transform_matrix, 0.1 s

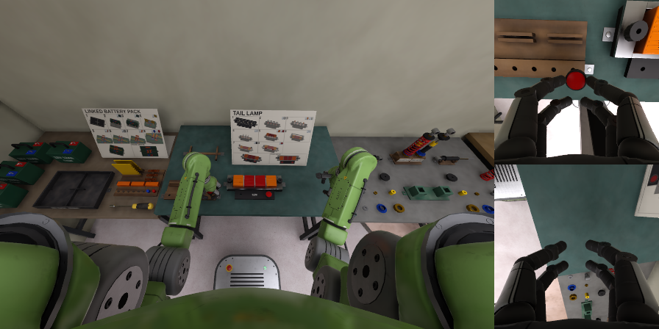R 433 -364 125, 14 -7 -99, 99 -5 14, 28, tips 18 -22 146, 18 22 146, -18 22 147, -18 -22 146. L 420 173 76, 0 0 -100, -1 -100 0, 29, tips 19 21 146, 18 -24 147, -18 -14 144, -18 15 144. Base. Head 0 57. Camera 102 0 816, 54 0 -84, 0 -100 0
right matrix: 0.058 0.989 0.138 0.433 0.997 -0.050 -0.066 -0.364 -0.058 0.142 -0.988 0.125; gripper: 0.028; thumb: 0.018 -0.022 0.146; index: 0.018 0.022 0.146; middle: -0.018 0.022 0.147; ring: -0.018 -0.022 0.146
left matrix: 1.000 -0.008 -0.001 0.420 -0.008 -1.000 0.004 0.173 -0.001 -0.004 -1.000 0.076; gripper: 0.029; thumb: 0.019 0.021 0.146; index: 0.018 -0.024 0.147; middle: -0.018 -0.014 0.144; ring: -0.018 0.015 0.144
base: 0.000 0.000 0.000
head: -0.001 0.993

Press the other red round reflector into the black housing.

right matrix: 0.058 0.989 0.138 0.433 0.997 -0.050 -0.065 -0.364 -0.058 0.142 -0.988 0.125; middle: -0.018 0.021 0.146
left matrix: 1.000 -0.008 -0.007 0.422 -0.008 -1.000 0.004 0.130 -0.007 -0.004 -1.000 0.098; gripper: 0.014; thumb: 0.019 0.015 0.144; index: 0.018 -0.012 0.143; middle: -0.018 -0.011 0.143; ring: -0.018 0.011 0.143
head: 0.000 0.991
